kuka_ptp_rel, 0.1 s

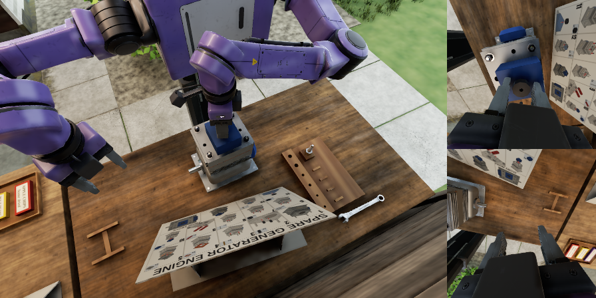R joints 149 87 51 119 -27 -135 59, 389 -383 1126, 0 0 -100, 42 -91 0, 60. L joints 79 -1 108 98 -43 -142 -142, 352 -103 1066, 0 0 -100, 92 -40 0, 41. Torso joints 796. Base. Camera 643 -216 1539, -43 16 -89, 42 91 -4

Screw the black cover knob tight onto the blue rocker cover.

R: PTP_REL {A1 -0.14, A2 0.08, A3 -0.07, A4 0.11, A5 -0.34, A6 0.27, A7 -0.17}
L: PTP_REL {A1 2.12, A2 0.56, A3 -1.88, A4 0.03, A5 -0.54, A6 3.65, A7 9.32}
SET_torso({t1 1.5})
